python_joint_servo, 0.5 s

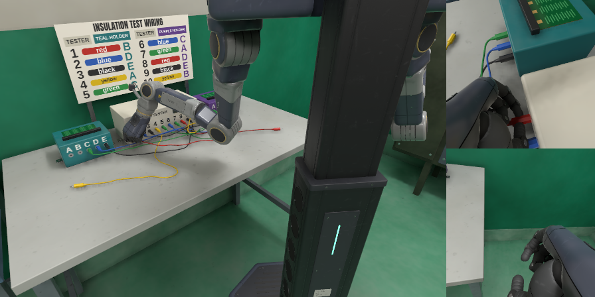R joints 67 29 -32 99 55 -97 -12, 443 -338 154, -4 40 -91, 100 9 0, 12, tips 17 28 106, 17 66 108, 6 43 74, -10 40 66, -21 39 59. L joints 18 26 38 83 -31 -79 84, 387 586 36, 48 6 -87, 62 -73 30, 0, tips 14 -36 106, 19 -56 109, 6 -45 64, -10 -43 57, -22 -41 52. Torso joints 662. Base. Camera -599 273 532, 87 -3 -50, -6 -100 -3
right.servo_j([1.176, 0.503, -0.562, 1.725, 0.963, -1.691, -0.214])
right.gripper.move(0.012)
right.move_thumb(0.017, 0.028, 0.106)
right.move_index(0.017, 0.066, 0.108)
right.move_middle(0.006, 0.043, 0.074)
right.move_ring(-0.010, 0.040, 0.066)
right.move_little(-0.021, 0.039, 0.059)
left.servo_j([0.319, 0.460, 0.670, 1.448, -0.540, -1.371, 1.460])
left.gripper.move(0.000)
left.move_thumb(0.014, -0.036, 0.106)
left.move_index(0.019, -0.056, 0.109)
left.move_middle(0.006, -0.045, 0.064)
left.move_ring(-0.010, -0.043, 0.057)
left.move_little(-0.022, -0.041, 0.052)
torso.move(0.662)
base.move(0.000, 0.000, 0.000)

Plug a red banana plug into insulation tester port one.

right.servo_j([1.175, 0.504, -0.562, 1.724, 0.963, -1.690, -0.214])
right.move_middle(0.006, 0.044, 0.073)
left.servo_j([0.318, 0.456, 0.671, 1.452, -0.539, -1.371, 1.460])
left.gripper.move(0.013)
left.move_thumb(0.018, -0.027, 0.106)
left.move_index(0.017, -0.067, 0.107)
left.move_middle(0.006, -0.044, 0.073)
left.move_ring(-0.010, -0.040, 0.066)
left.move_little(-0.021, -0.039, 0.059)
